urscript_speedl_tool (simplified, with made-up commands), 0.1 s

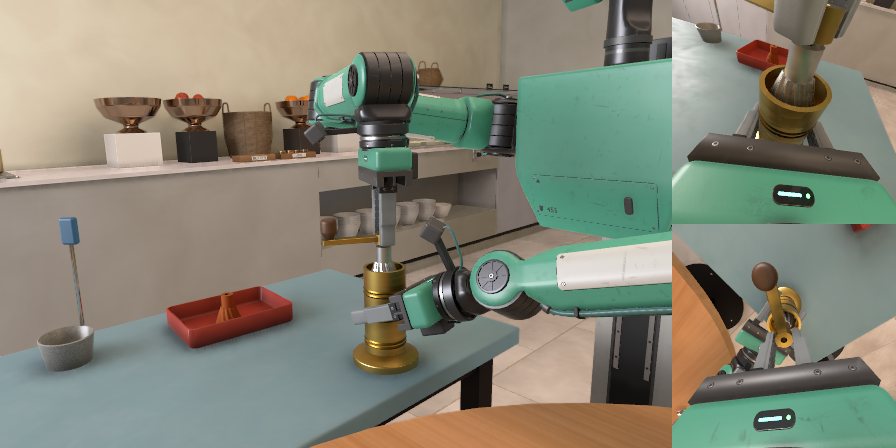R 63 147 661, 0 100 -1, -16 1 99, 24. L 48 260 672, -73 35 59, 63 0 78, 59. Camera 334, -1 19 98, 100 3 0

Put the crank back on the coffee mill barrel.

right: speedl(in_tool([-0.004, 0.002, -0.025, 0.00, 0.00, 0.00]), a=5)
right: rq_move(165)
left: speedl(in_tool([-0.009, 0.002, 0.001, 0.00, 0.00, 0.00]), a=5)
left: rq_move(142)
